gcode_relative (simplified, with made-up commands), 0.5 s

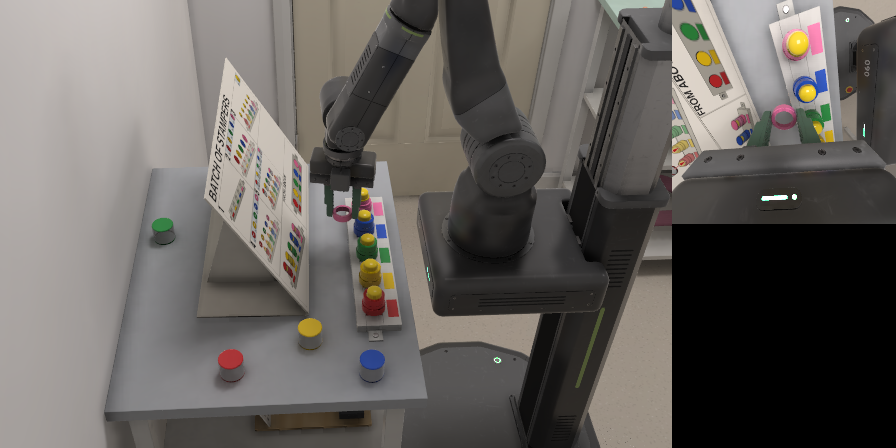R 319 -50 87, 0 0 -100, -98 19 0, 35. Base. Camera 385 1047 1013, -4 -75 -66, -100 5 0

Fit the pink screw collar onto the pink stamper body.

G91 G1 X-30.4 Y-58.9 Z10.9 A0.1 B0.1 C50.4 S29.1
